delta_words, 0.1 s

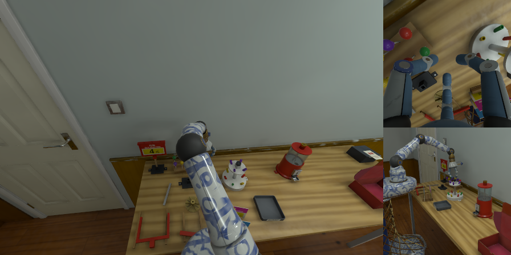R 104 688 614, 24 97 6, 59 -9 -80, 37, tips 0 -27 147, 23 13 146, -23 13 146. Base. Camera 845, 0 59 80, 100 0 0

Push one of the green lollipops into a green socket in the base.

R left 30 down 17 away 14 ccw 8 tipright 2 close 1t500501499i500500500m500500500 B500500500
